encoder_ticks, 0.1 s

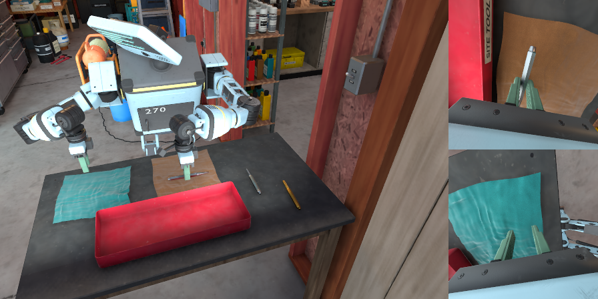R joints 81 65 -32 127 87 -115 -39, 404 -345 80, 0 0 -100, -100 -1 0, 36. L joints 118 13 -80 84 84 -98 -19, 539 17 59, 1 0 -100, -100 1 -1, 14. Torso joints 314. Base. Camera 1428 -81 782, -79 22 -57, 27 96 0
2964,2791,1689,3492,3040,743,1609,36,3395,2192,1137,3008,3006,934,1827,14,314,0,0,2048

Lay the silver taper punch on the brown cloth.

2964,2791,1689,3492,3040,743,1610,36,3392,2193,1136,3008,3003,936,1826,0,314,0,0,2048
